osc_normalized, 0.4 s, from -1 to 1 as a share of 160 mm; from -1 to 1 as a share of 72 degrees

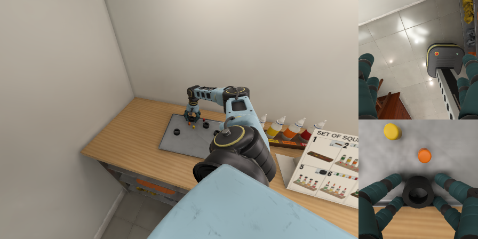R 391 -631 23, -1 0 -100, 93 37 -1, 42, tips 19 -29 131, 19 29 131, -19 29 131, -19 -29 131. L 454 342 265, 0 0 -100, 0 -100 0, 112, tips 19 66 131, 19 -66 131, -19 -66 131, -19 66 131. Base. Head -54 44. Camera 101 -68 625, 41 -58 -70, -81 -58 0

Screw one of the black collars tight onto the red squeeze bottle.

[0.000, 0.000, 0.000, 0.000, 0.000, 0.000, 0.52, 0.000, 0.036, 0.000, 0.000, -0.036, 0.000, 0.000, -0.037, 0.000, 0.000, 0.037, 0.000, 0.000, 0.000, 0.000, 0.000, 0.000, 0.000, -1.00, 0.000, 0.000, 0.000, 0.000, 0.000, 0.000, 0.000, 0.000, 0.000, 0.000, 0.000, 0.000, 0.000, 0.000, 0.000, 0.000, 0.000]
